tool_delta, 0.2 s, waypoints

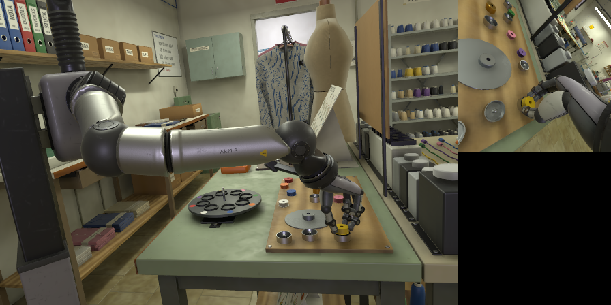R 177 276 573, 0 100 0, 92 0 40, 18, tips 13 24 104, 20 54 105, 5 55 105, -9 36 47. Base. Camera 304, -2 20 98, 99 11 0

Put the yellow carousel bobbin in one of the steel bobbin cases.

R500500503500500500486t500501500i500500500m500500500r500500500 B500500500
